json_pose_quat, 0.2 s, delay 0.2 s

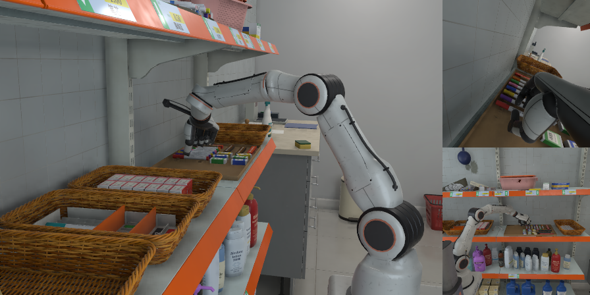R 691 -484 31, 29 -18 -94, 3 -98 19, 2, tips 24 49 155, 25 84 157, 9 61 105, -14 57 94, -30 56 84. Base. Camera 227 1009 357, 22 -96 -19, -97 -23 1
{"arm": {"position": [0.691, -0.484, 0.031], "rotation": [0.094, 0.984, 0.027, 0.146], "gripper": 0.002, "thumb": [0.024, 0.049, 0.155], "index": [0.025, 0.084, 0.157], "middle": [0.009, 0.061, 0.105], "ring": [-0.014, 0.057, 0.094], "little": [-0.030, 0.056, 0.084]}, "base": [0.000, 0.000, 0.000]}

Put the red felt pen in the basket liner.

{"arm": {"position": [0.691, -0.495, 0.028], "rotation": [0.101, 0.983, 0.027, 0.151], "little": [-0.031, 0.056, 0.085]}}
